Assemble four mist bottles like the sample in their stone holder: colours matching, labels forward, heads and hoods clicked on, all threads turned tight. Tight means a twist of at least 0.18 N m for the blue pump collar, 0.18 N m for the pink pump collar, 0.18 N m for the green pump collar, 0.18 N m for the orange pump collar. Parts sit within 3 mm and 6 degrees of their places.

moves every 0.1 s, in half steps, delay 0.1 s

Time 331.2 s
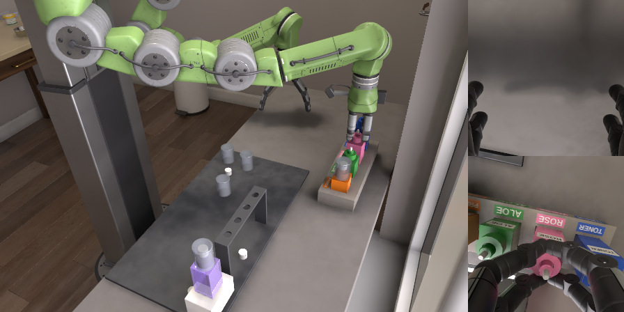C536 R573642463500600500526500597000t519496645i518505644m482507644r482495644e495586460 L533653528497599483599500483126t518574647i518426647m482426647r482574647e461614548

R496494497500470500500t499504498i500491496m500491496r500509496
R497494499500468500500t499493500i500504500m500503500r500497500
R496496500500478500500t499486502i500513502m500511502r500488502
R496496500500488500500t499485502i500514502m500513502r500487501
Rt499486502i500514502m500513502r500487502
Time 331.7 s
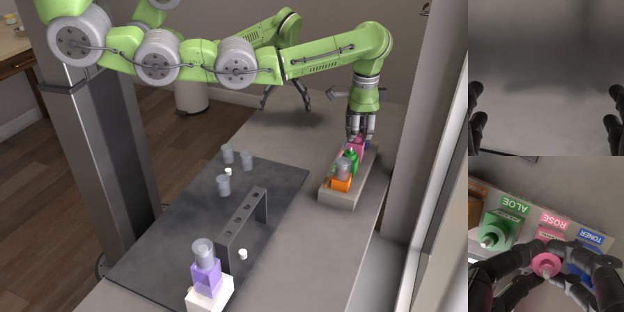C536 R573642463500600500507500600008t519487646i518512645m482511645r482489646e496585460 L533653528497599483599500483126t518574647i518426647m482426647r482574647e461614548

Rt500495500i500509501m500510501r500491501
Rt499500500i500507501m500509501r500498500
Rt500502500m500505501r500501500
Ri500498500m500498500
Ri500496500m500496500
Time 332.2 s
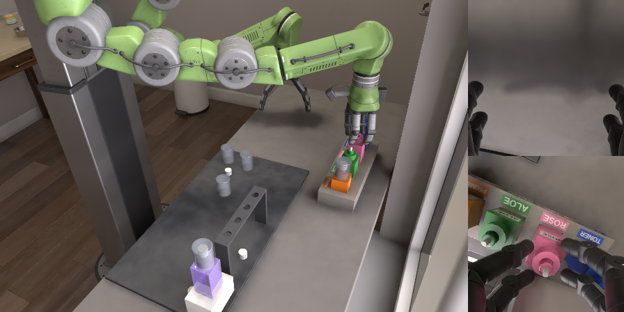C536 R573642463500600500505500600026t518481646i518523647m482524647r482480647e496584460 L533653528497599483599500483126t518574647i518426647m482426647r482574647e461614548

Rt500502500i500497500m500497500r500502500
Rt500505500i500494500m500495500r500505500
R495498498499498498500i500494500m500495500
Rt500505500i500494500m500494500r500505500
Rt500504500i500494500m500494500r500505500
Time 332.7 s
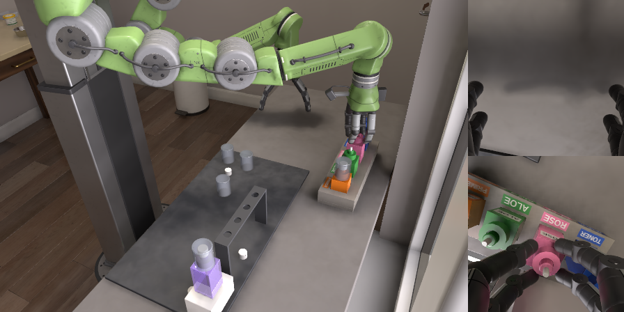C536 R573642463501600500505500600014t518485646i518516647m482517647r482484647e495585460 L533653528497599483599500483126t518574647i518426647m482426647r482574647e461614548

R497498499t500504500i500494500m500494500r500505500
Rt500501500i500497499m500497499r500502499
Rt500504498i500492497m500492497r500507497
Rt500508496i500488494m500488494r500513494
hold
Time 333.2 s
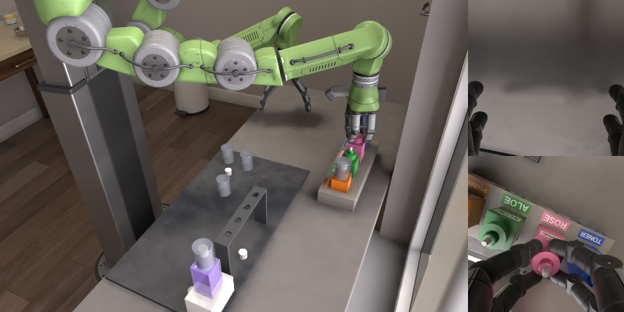C536 R573642463500600500505500600004t518490646i518510646m482511646r482489646e495585460 L533653528497599483599500483126t518574647i518426647m482426647r482574647e461614548

Ri500490496m500490496
Rr500510496
hold
R496498500500502500500
R495498498500514500500
R496500497500528500500
R496500497500534500500
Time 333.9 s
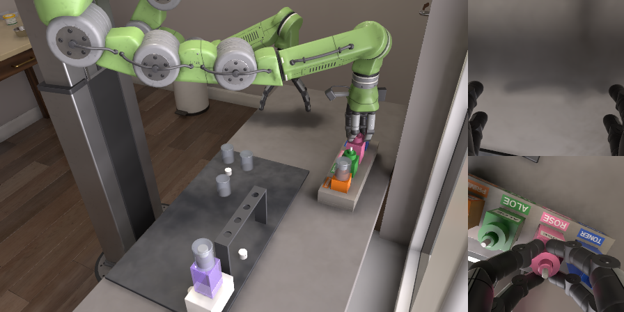C536 R573642463500600500508500600000t519491645i518508645m482509645r482491645e495585460 L533653528497599483599500483126t518574647i518426647m482426647r482574647e461614548

R495498498500534500500t500507497i500490495m500488495r500511495
R495498498500534500500t500507497i500490495r500511495
R497498499502536499500t500508497i500488494m500486494r500512495
R496498500502536499500t499509496i500487493m500485493r500513494
R495498498500534500500
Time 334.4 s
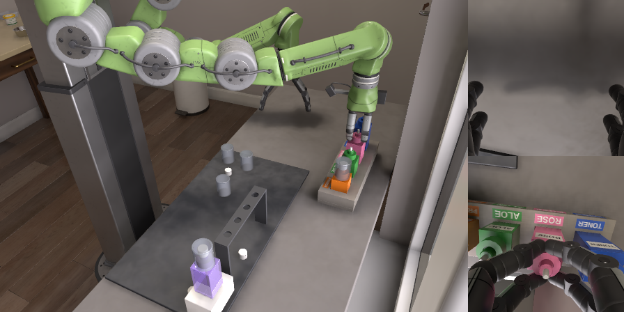C536 R573642463500600500537500593000t519493644i518505645m482508645r482494644e495585460 L533653528497599483599500483126t518574647i518426647m482426647r482574647e461614548

R497498499500498500500i500487493m500485493r500513494
hold
hold
R495498498i500486493
hold
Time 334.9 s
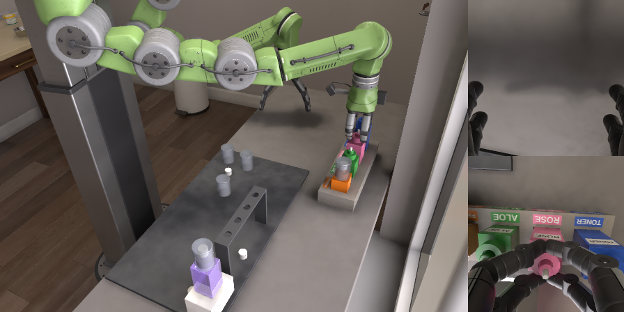C536 R573642463500600500540500591000t519494644i518506645m482507645r482493645e496585460 L533653528497599483599500483126t518574647i518426647m482426647r482574647e461614548

R495498498500500500500
R495496498500488500500t499505498i500490495m500489495r500511495
R495496498500474500500t499499500i500498499m500497499r500503499
R495496498500472500500t499489502i500510501m500509501r500491501
R495498498500476500500t499486503i500514502m500513502r500488502
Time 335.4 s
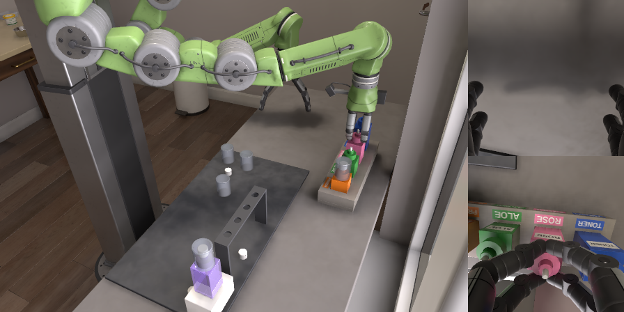C536 R573642463500600500532500595000t519494644i518506645m482507645r482493645e495586460 L533653528497599483599500483126t518574647i518426647m482426647r482574647e461614548

R496498500500486500500t499486502i500515502m500514501r500487501
Rt500493501i500511501m500511501r500492501
Rt500499500i500508501m500509501
Ri500503501m500504501r500499501
Rt500502500i500498500m500498500r500501500
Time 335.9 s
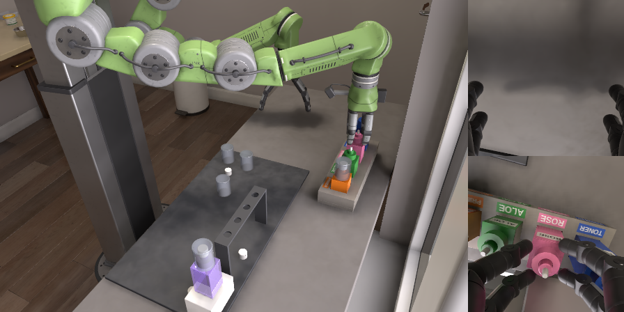C536 R573642463500600500522500598027t518479647i518522647m482522646r482480646e495586460 L533653528497599483599500483126t518574647i518426647m482426647r482574647e461614548

Ri500496500m500496500
Rr500501500
hold
R496482497
R496456497
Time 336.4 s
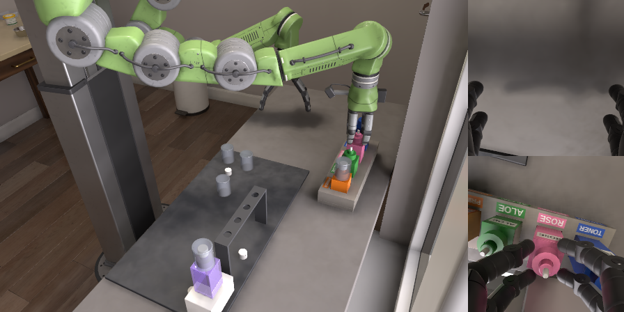C536 R573642463500600500522500598022t518481647i518520647m482520647r482481647e495586460 L533653528497599483599500483126t518574647i518426647m482426647r482574647e461614548

R491422496498506492500t500499500
R480396492496514484500
R461386481492522475500i500501500m500501500r500499500
R439388468489528470500
R416410458485534467500t500499500m500502500r500498500
